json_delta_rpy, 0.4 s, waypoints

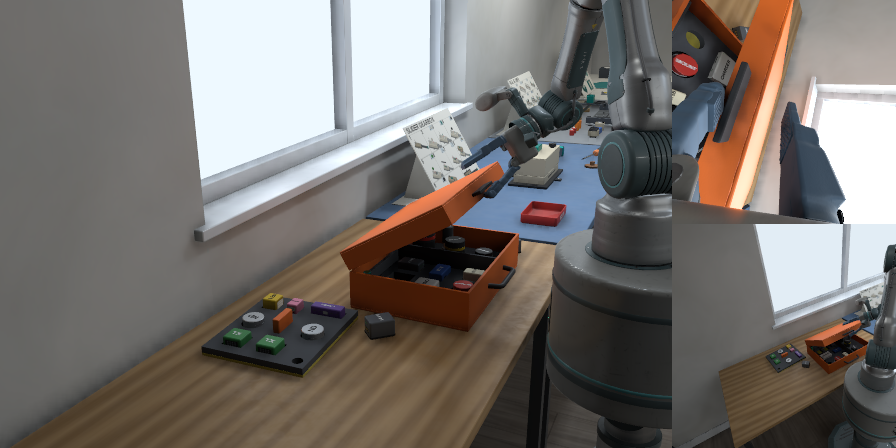R 417 -83 304, 56 68 -46, 56 9 82, 69. Base. Camera -247 1276 685, 58 -75 -32, -80 -60 -3

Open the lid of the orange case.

{"arm": {"position": {"x": 57.8, "y": 8.8, "z": 51.7}, "rotation": {"roll": -7.9, "pitch": 8.6, "yaw": -7.8}, "grip": 0.76}, "base": {"forward": -0.1, "left": 0.2, "turn_left": 0.0}}
